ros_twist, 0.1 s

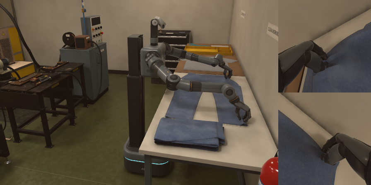R 720 -458 837, 0 1 -100, 100 -1 0, 6, tips 18 39 122, 25 60 124, 6 63 124, -14 60 121. L 701 395 837, 1 0 -100, -95 -32 -1, 6, tips 17 -39 122, 25 -59 124, 6 -62 124, -14 -60 121. Base. Camera 424 -1953 1590, -24 90 -37, 97 25 -2

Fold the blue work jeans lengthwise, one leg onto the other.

right_twist: {linear: {x: -0.017, y: -0.002, z: 0.004}, angular: {x: 0.00, y: 0.00, z: 0.00}}
right_gripper: {position: 0.000}
right_thumb: {thumb_x: 0.004, thumb_y: 0.036, thumb_z: -0.023}
right_index: {index_x: -0.002, index_y: -0.017, index_z: -0.010}
right_middle: {middle_x: 0.000, middle_y: -0.014, middle_z: -0.008}
right_ring: {ring_x: 0.000, ring_y: 0.000, ring_z: 0.000}
left_twist: {linear: {x: -0.013, y: -0.002, z: 0.007}, angular: {x: 0.00, y: 0.00, z: 0.00}}
left_gripper: {position: 0.000}
left_thumb: {thumb_x: 0.013, thumb_y: -0.071, thumb_z: -0.032}
left_index: {index_x: -0.003, index_y: 0.037, index_z: -0.014}
left_middle: {middle_x: 0.000, middle_y: 0.024, middle_z: -0.005}
left_ring: {ring_x: -0.005, ring_y: 0.019, ring_z: 0.004}
cmd_vel: {linear: {x: 0.000, y: 0.000}, angular: {z: 0.00}}
